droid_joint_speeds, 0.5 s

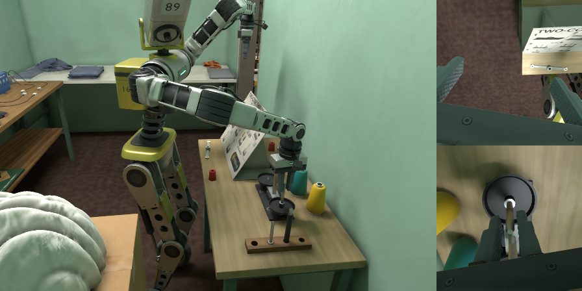R joints 93 36 -116 80 -83 67 106, 513 -224 122, 0 0 -100, -90 -43 0, 20. L joints 137 -12 99 98 -136 -86 -81, 313 463 436, 0 0 -100, 0 -100 0, 110. Torso joints 461. Base. Camera 412 -1095 689, -13 89 -44, 99 16 2

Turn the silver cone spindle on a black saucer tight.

[-0.04, 0.01, 0.06, 0.00, -0.05, 0.03, -1.87, 0.82, 0.00, 0.00, 0.00, 0.00, 0.00, 0.00, 0.00, 0.00, 0.001, 0.000, 0.000, 0.000]
